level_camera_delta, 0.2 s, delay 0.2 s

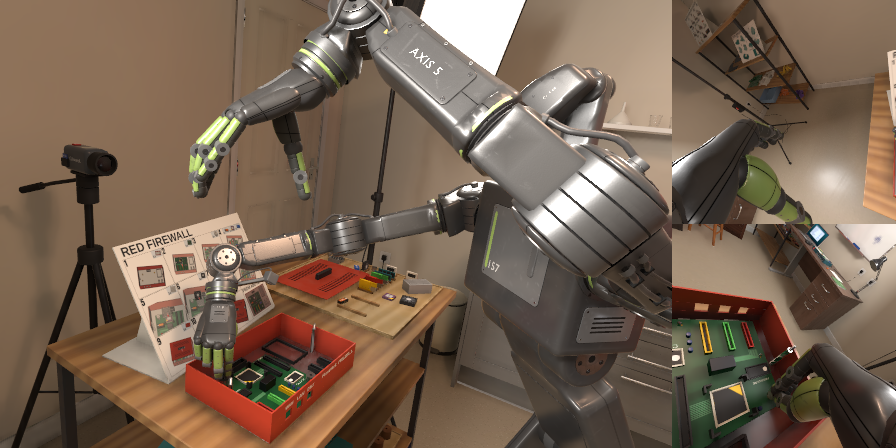R -171 515 726, 1 100 -1, 17 -1 -98, 0, tips 14 41 123, 23 48 125, 6 51 124, -10 42 60, -22 41 55. L -86 90 478, 0 100 0, 97 0 24, 96, tips 15 12 123, 21 -106 124, 4 -106 125, -13 -107 122, -28 -104 102. Base. Camera 568, 3 25 97, 99 -11 0

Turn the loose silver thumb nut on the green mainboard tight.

R500508501501510500500t500502499i501502500m500500500r500500499l501500500 L500500500500500500500 B500500500
